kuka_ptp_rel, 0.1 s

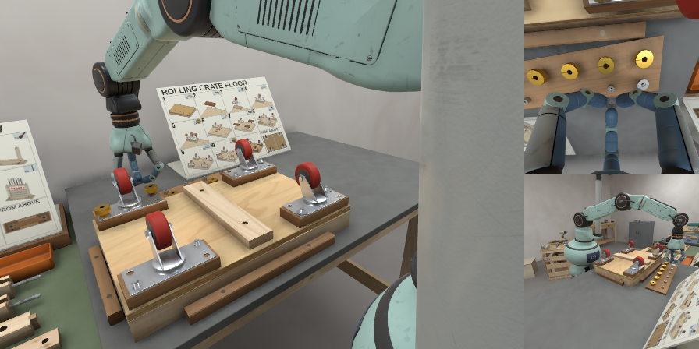R joints -13 61 47 -2 64 -42, 652 152 63, 1 0 -100, 57 82 1, 14, tips 0 -16 132, 13 8 133, -13 7 133. Torso joints 277. Base. Camera -81 286 352, 76 -53 -39, -59 -81 -5

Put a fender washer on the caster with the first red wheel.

PTP_REL {A1 -0.40, A2 -3.36, A3 2.99, A4 -0.38, A5 0.99, A6 -0.30}
GRIP(0.0)
